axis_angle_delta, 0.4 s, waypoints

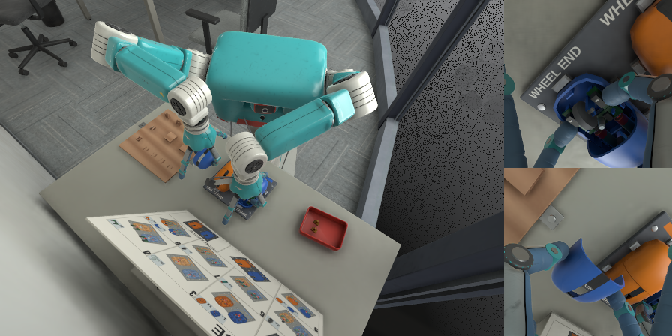R 473 -118 71, 0 0 -100, 46 89 -1, 51, tips 0 -31 123, 87 0 115, 0 33 123, -87 0 115. L 552 18 17, -1 0 -100, -46 -89 0, 34, tips 0 25 111, 90 0 114, 0 -23 111, -90 0 114. Base. Camera 844 75 644, -53 -8 -84, -18 98 2

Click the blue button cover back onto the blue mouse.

right position: 0.0 0.0 0.0; gripper: 3.7; thumb: 0.0 0.4 -0.1; index: 0.0 0.0 0.0; middle: 0.0 -0.4 -0.1; ring: 0.0 0.0 0.0
left position: 0.0 0.0 0.0; gripper: 3.4; thumb: 0.0 0.1 0.0; index: 0.0 0.0 0.0; middle: 0.0 0.0 0.0; ring: -0.1 0.0 -0.1
base: 0.0 0.0 0.0
